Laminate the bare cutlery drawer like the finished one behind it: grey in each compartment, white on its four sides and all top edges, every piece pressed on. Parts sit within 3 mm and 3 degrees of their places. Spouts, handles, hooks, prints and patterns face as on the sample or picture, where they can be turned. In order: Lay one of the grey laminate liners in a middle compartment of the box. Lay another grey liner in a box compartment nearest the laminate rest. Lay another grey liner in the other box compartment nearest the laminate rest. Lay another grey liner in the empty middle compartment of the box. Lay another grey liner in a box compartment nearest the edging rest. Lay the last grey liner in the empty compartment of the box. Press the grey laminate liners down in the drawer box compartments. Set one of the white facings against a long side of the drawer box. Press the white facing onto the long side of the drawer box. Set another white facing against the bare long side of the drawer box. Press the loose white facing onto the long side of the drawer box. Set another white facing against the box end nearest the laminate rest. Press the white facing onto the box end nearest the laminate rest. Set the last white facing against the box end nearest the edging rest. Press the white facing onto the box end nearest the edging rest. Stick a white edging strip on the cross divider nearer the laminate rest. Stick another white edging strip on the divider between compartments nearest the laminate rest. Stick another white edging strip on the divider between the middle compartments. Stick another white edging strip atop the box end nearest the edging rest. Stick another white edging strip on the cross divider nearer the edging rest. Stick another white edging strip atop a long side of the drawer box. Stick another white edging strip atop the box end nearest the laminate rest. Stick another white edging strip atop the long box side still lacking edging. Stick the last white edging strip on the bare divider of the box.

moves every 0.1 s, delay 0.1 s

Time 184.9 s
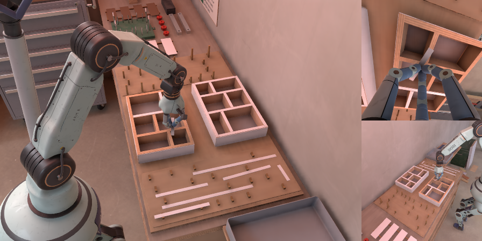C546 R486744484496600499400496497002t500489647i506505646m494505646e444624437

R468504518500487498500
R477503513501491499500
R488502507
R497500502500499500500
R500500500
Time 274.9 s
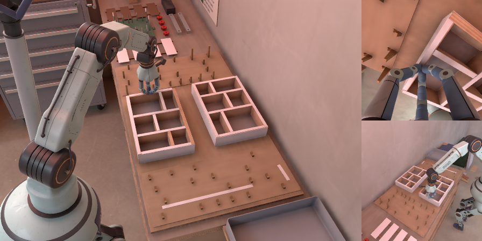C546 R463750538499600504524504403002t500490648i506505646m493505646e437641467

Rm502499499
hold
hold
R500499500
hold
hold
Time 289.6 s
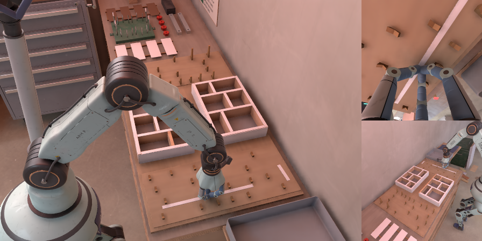C546 R521762414500600499525499403000t500490644i506502643m493504644e466633411

Rt500499503
Rt500501502i501502503
Rt500503501i498499502m503498501
R500499500t500495500i506504500m494503500
R500495500i506504500
R500491500
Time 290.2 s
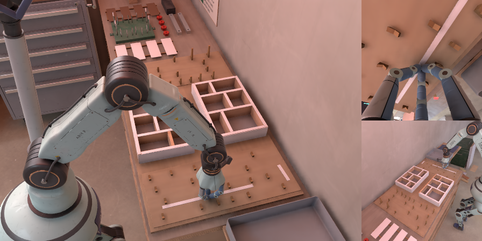C546 R521762414500600499525499403005t500489647i509505647m491505647e465633411

R499489499m497502500
R500490499
R500494500
hold
hold
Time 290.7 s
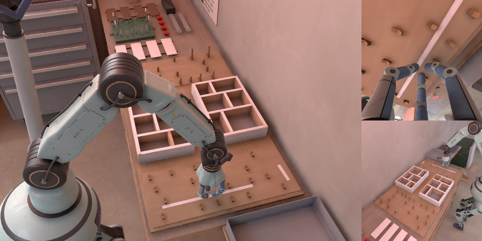C546 R521758413500600499525499403015t500485646i513508647m487507646e463630411

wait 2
R500506500
R501511500500499500500
R501512500
R501510500
R500508500
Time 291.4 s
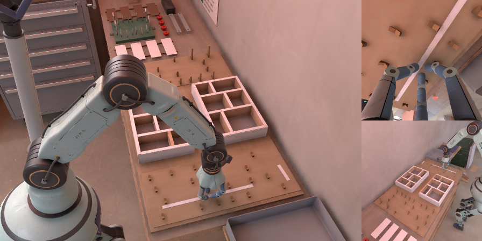C546 R521761413500600499526499403015t500485646i513508647m487507646e465632411

R500505500
R500503500
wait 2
Rt500504500i496497500m504498500
hold
Rt500504500i496497500m504498500
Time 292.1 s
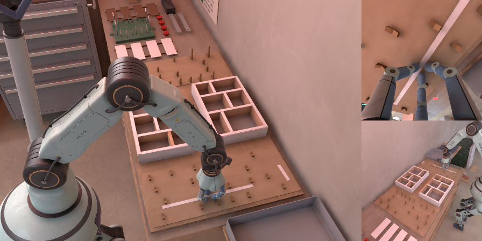C546 R521763413500600499526499403014t500486646i513508647m487507646e466633411

Rt500505500i495497500m504498500
Rm504498500
Rt500500501i495497500m505497500
R500502500t500501499i497498498m501499499
Rt500506497i492495495m506495496
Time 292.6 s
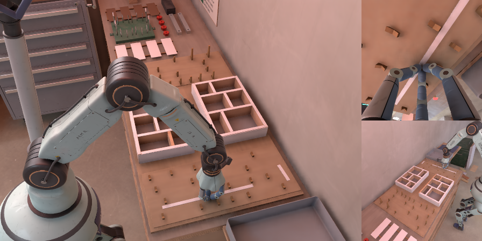C546 R521763413500600499526499404004t500490647i509505648m492505647e466633411

Rt500511494i487492491m511492491
Rt500514493i484490489m515490489
hold
Rt500513493
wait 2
R500499500
R500496500
hold
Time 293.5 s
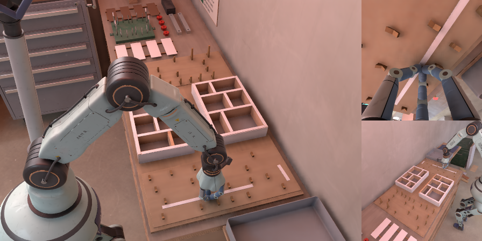C546 R522763413500600499526499403001t500490647i505506646m494506646e466633411

hold
hold
R500491500i487490491m513490491
R500483501t500512494i488491492m512491492
R498477505500498500500t500511494i489491492m511491492
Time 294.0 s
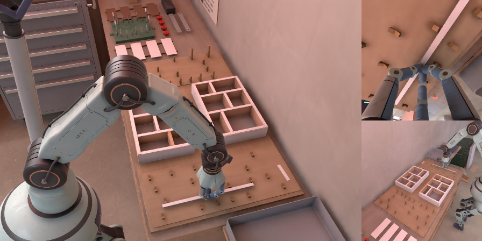C546 R522759414500600499526499403001t500490647i505506646m494506646e464631411

R497474511500494500500m510492493
R494476524500488500500t500511495i490492493
R491480537500482500500t500510495
R489484544500479500500
R489487545501479501500m509493494
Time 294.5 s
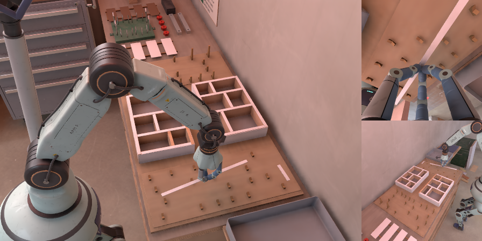C546 R519748426501600499546499411001t500490647i505505646m494505646e457626415

R489490545501479501500i491493494
R489493545501478501500
R489495544500478500500
R489497544500479500500
R489499543501479500500
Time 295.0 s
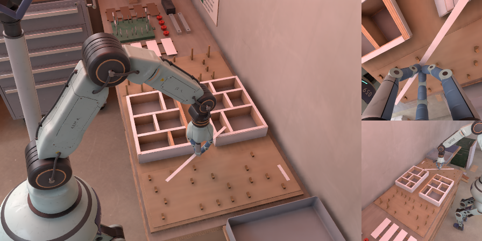C546 R513743450500600499577499436001t500490647i505505646m494505646e452624423

R490500543501479501500
R490500543501479501500
R490501542500479500500
R489502542500478500500
R489502542501478500500
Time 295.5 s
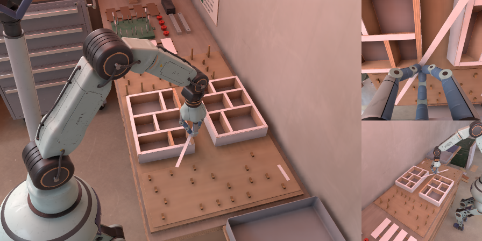C546 R507744476500600499597500476001t500490647i505505646m494505646e452628435

R490502543501479500500
R490503544501479501500
R489505544500479501500
R489506543500481500500
R491505535501486500500
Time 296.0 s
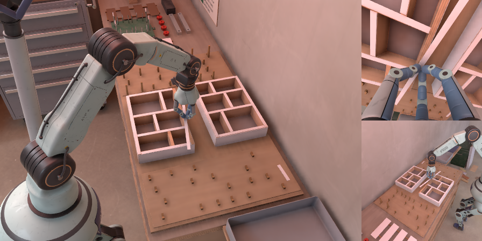C546 R503745497499600499599501511001t500490647i505505646m494505646e452634445

R494503524501490500500
R497502512
hold
R500500500
hold
hold
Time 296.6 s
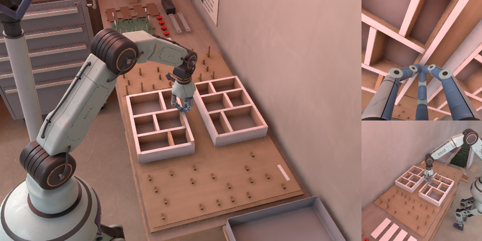C546 R501747506499600499597501523001t500490647i505505646m494505646e452638451

R501505500500499503500t500509496i492493495m508494495
R503509499500499505500t500508496i494494496m506495496
R503510499500500504500t500507497i495495497m505496497
R501508499499500502500t500506497i496496497m504496497
R500506500m503497498
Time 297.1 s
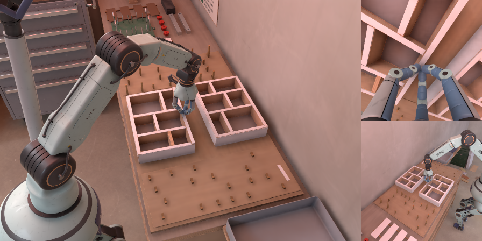C546 R501750506494600499597506524002t500489647i506505646m494505646e455641452

R500505500500500500500t500505497i497497498
hold
Rm503497498
R501502501t500504498
R501500501i498497498
R500498500
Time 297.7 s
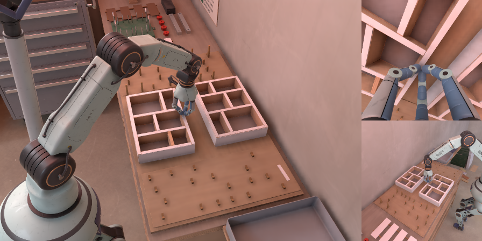C546 R501751506494600499597507524002t500489647i506505646m493505646e455642453

R500497500
Rm502498498
Rm502498499
hold
Rt500503501i497499501m502499501
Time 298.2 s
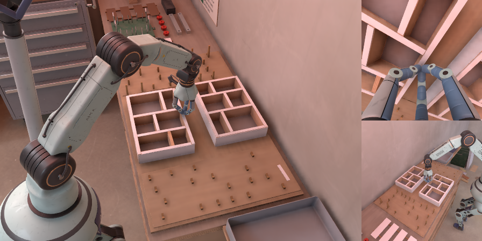C546 R501750506494600499597506524000t500491646i507504646m493504646e455641452

Rm503498501
Rt500504500i497498500
Rt500504498i495497497m505497497
R500501500t500505498i494496497m506497497
R500502500
R500503500t500505498
R500505500
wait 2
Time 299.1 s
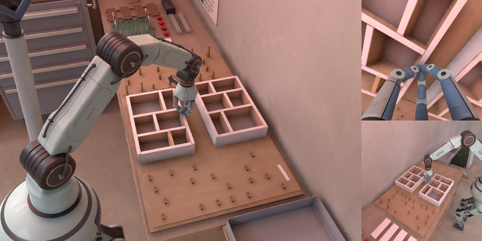C546 R501750506494600499597506524000t500492648i506503647m494503647e455641452

R500503500
R499501500
R499500500
R500500500
Rm506497497
hold
R500500500
R500495498500502500500t500502498i497498498m503498498
R501489495500504500500t500494499i505503499m495503499
R502489485500513500500t500487499i512507499m488507499
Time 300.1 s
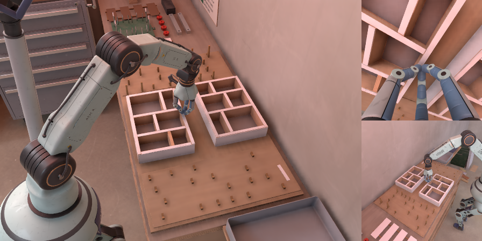C546 R501748505494600499598506521001t500491647i507504647m493504647e454640451

R503495473500523500500t500487499i513508499m487507499
R504499465500530499500t500490500i510506500m490506500
R505500462500533499500
R505500461499533500500
R505500461499533500500
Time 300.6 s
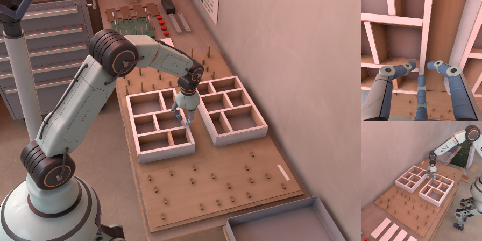C546 R503746487495600502595505468029t500477647i519511647m481511646e453632440

R505500462499533500500
R505500462499533500500
R505500462499533500500
R504500462499533499500
R504500463499533499500
